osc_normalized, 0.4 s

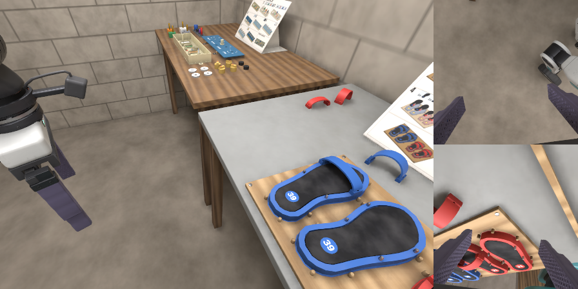R 209 -550 102, 7 61 -79, -99 11 0, 103. L 301 339 114, -1 -1 -100, -60 -80 1, 128. Base. Camera 152 22 439, 72 20 -66, 26 -96 0

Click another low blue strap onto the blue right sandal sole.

[0.006, 0.006, -0.001, 0.000, 0.000, 0.000, -0.62, -0.007, 0.003, -0.003, 0.000, 0.000, 0.000, -1.00, 0.054, -0.005, -0.062]
